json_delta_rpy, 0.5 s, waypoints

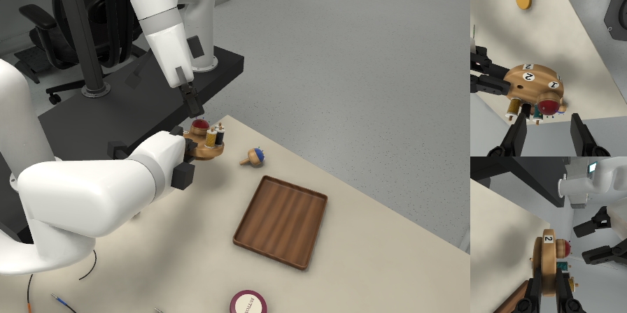R 431 -217 140, -19 88 -44, -9 43 90, 18. L 377 -119 175, 47 -7 -88, -62 68 -39, 58. Camera 759 -596 626, -35 62 -70, 84 54 5

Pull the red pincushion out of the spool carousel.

{"right": {"position": {"x": 0.0, "y": -0.1, "z": 0.3}, "rotation": {"roll": 0.2, "pitch": 0.0, "yaw": 0.0}, "grip": 0.00}, "left": {"position": {"x": 15.3, "y": -5.5, "z": -34.0}, "rotation": {"roll": -0.1, "pitch": 0.0, "yaw": 0.5}}}
